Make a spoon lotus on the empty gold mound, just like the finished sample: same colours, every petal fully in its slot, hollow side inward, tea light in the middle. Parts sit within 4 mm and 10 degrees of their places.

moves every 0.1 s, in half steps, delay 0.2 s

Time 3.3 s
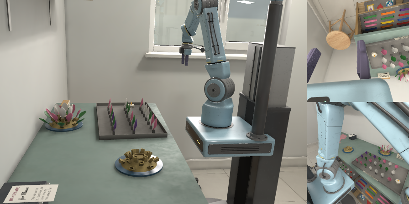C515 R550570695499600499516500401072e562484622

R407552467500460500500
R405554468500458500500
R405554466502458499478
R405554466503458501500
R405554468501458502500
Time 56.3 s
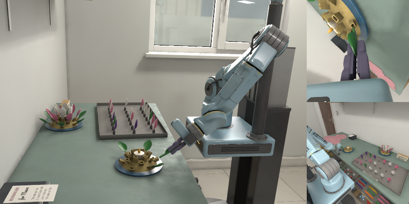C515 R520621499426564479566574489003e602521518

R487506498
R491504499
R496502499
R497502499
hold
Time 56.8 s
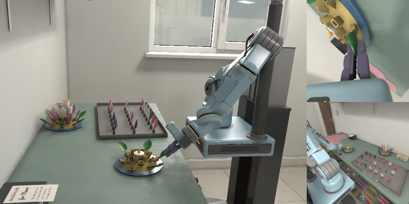C515 R517623498426564479566574489003e599522516

hold
R500500500
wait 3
R500500500500500500513
hold
hold
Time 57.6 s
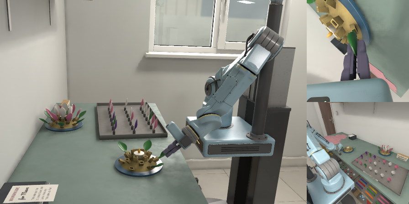C515 R517623498426564479566574489003e599522516

hold
R502500499
R511500501
R524492503
R539476509
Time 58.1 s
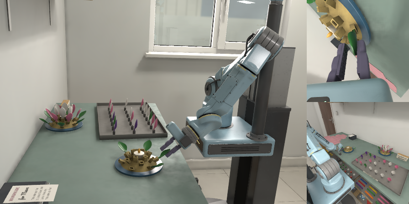C515 R518623498426564479566574489019e600522517

R540464512
R518464517497504499500
R490470522489510493500
R462476531479522486500
R445480539468534479500
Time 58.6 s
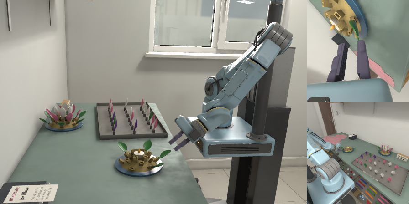C515 R524616501426564479567573487019e606514524

R442484542460544473500
R445486543457548472500
R447488543460550473500
R447490543460552473500
R445490545462554473500
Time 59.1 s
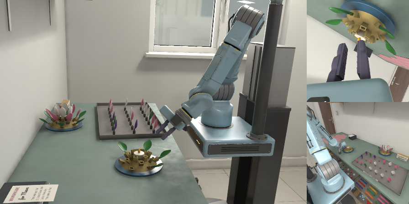C515 R512611511433572482568550446019e583503533

R445490550462556474500
R448492548465556476500
R447494551467558475500
R447494551469558474500
R446494553469560476500
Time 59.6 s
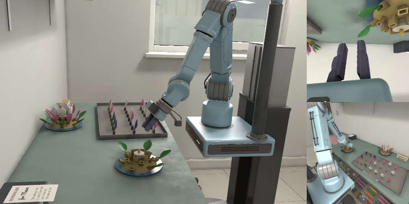C515 R497608523444582487535509407019e562495546

R448496555472562478500
R451496556474562479500
R451496558475562481500
R452498560477564480500
R453498562479564480500
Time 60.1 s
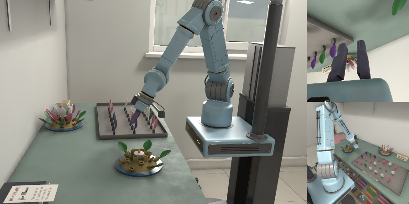C515 R482607539458590492471478407019e550495552

R456498558481564481500
R458500564484566482500
R458502566484568482500
R460502565486568483500
R463502569489566485500
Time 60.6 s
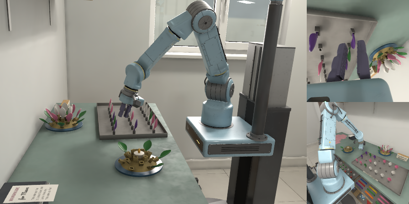C515 R470606554470595496422473443019e544502546

R468506571491560486500
R474508574494550489500
R483512558498530494500
R493512538499512498500
R497506518
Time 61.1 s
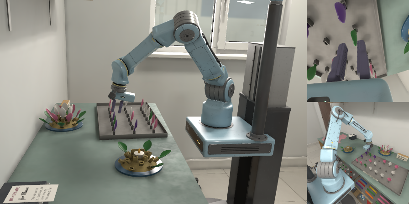C515 R460608575483599501401483501019e529513544

hold
hold
R499500498500500500500
R500506500e498508492
R502520499
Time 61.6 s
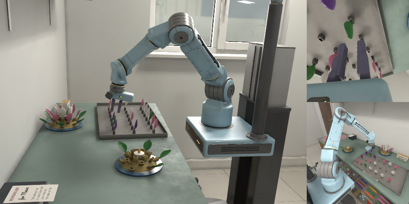C515 R460609578484599501401484504019e527513546

R504532499
R502534499
R502530499
R500526500
R500520500
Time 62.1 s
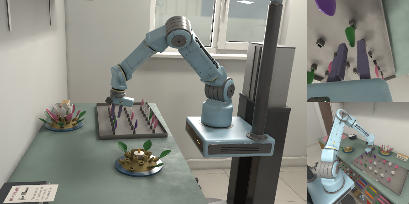C515 R460616578484599501401484504019e524517544

R500514500
R500510500
hold
hold
R502498499500500500481
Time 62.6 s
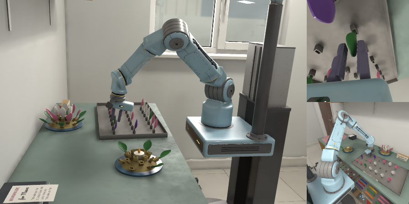C515 R460620578484599501401484504019e522519544

hold
R500500500
hold
hold
hold
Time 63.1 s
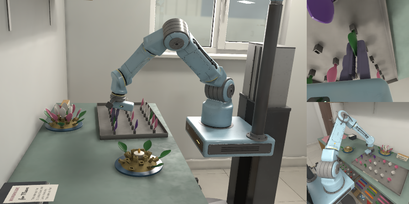C515 R460620578484599501401484504004e522518544

hold
R500498500
R500494500
R500480500
R500466500
R500466500
R500476500
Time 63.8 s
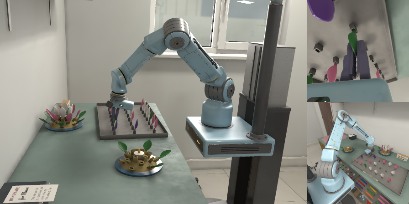C515 R460617578484599501401484504004e524516544

R498486501
hold
R500500500
hold
hold
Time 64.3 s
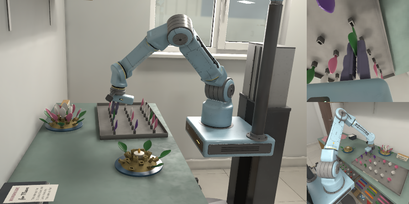C515 R460612578484599501401484504004e526515545

hold
R500484500
R500464500
R500442500
R500430500
R500438500
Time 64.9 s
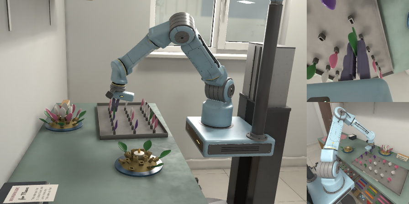C515 R460607578484599501401484504004e528513545

R500456500
R500478500
R500492500
hold
hold
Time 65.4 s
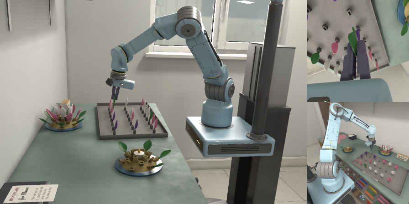C515 R460595578484599501401484504004e534507547

hold
hold
hold
R501500502
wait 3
B500503500
B500511500
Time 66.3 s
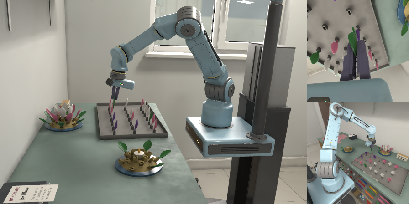C515 R460595578484599501401484504004e534507547

B500522500
B500533500
B500543500
B500552500
B500558500
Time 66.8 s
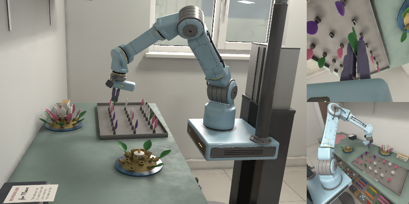C515 R462595565484599501401484504004e536507534

B500562501
B500564501
B500563500
B501559500
B501555500
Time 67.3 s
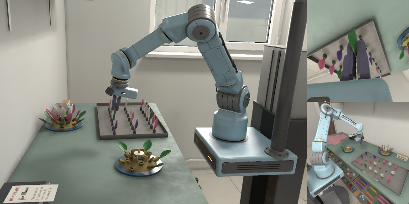C515 R466595535484599501401484504004e540507507

R498502501 B500547500
R501500502498500501500 B500539500
B500528500
B500518500
hold
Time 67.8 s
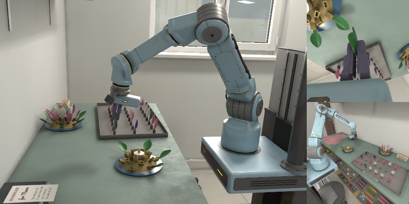C515 R470595507484599501401484504004e544507477

R499500503
hold
hold
hold
hold
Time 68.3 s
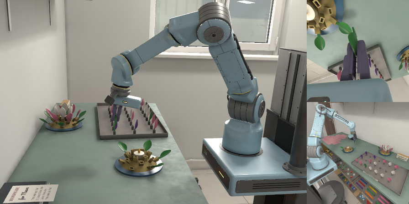C515 R470595506484599500401484504004e544507476

R504494486504496499500
R508490472510490497500
R510498459520480491500
R509512451529470484500
R512522441536462480500
R514528439540456474500
